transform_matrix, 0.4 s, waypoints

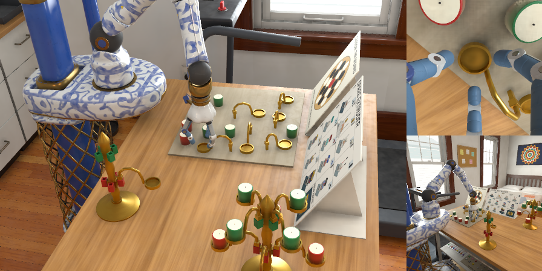R 420 -141 48, -1 0 -100, 94 33 -2, 52, tips 0 -35 146, 30 17 147, -29 17 146. Base. Camera 833 -1457 1050, -24 78 -58, 97 25 -6
matrix: -0.331 0.944 -0.015 0.420 0.944 0.331 -0.004 -0.141 0.002 -0.015 -1.000 0.048; gripper: 0.052; thumb: 0.000 -0.035 0.146; index: 0.030 0.017 0.147; middle: -0.029 0.017 0.146
base: 0.000 0.000 0.000

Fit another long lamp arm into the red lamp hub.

matrix: -0.330 0.944 -0.025 0.420 0.944 0.330 -0.001 -0.141 0.007 -0.024 -1.000 0.022; gripper: 0.054; thumb: 0.000 -0.035 0.147; middle: -0.030 0.018 0.147
